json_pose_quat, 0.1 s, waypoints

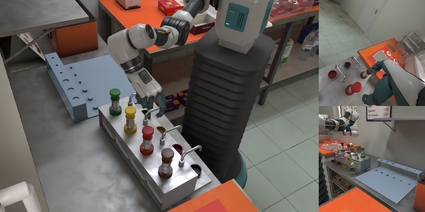R 647 -58 1134, 1 1 -100, 13 99 1, 70, tips 15 4 124, 24 89 125, 6 89 125, -10 40 66, -22 39 60. Base. Camera 1319 331 1834, -66 -35 -67, -52 85 7
{"arm": {"position": [0.647, -0.058, 1.134], "rotation": [0.002, 0.066, 0.998, 0.005], "gripper": 0.070, "thumb": [0.015, 0.004, 0.124], "index": [0.024, 0.089, 0.125], "middle": [0.006, 0.089, 0.125], "ring": [-0.010, 0.040, 0.066], "little": [-0.022, 0.039, 0.060]}, "base": [0.000, 0.000, 0.000]}

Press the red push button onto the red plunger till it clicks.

{"done": true}
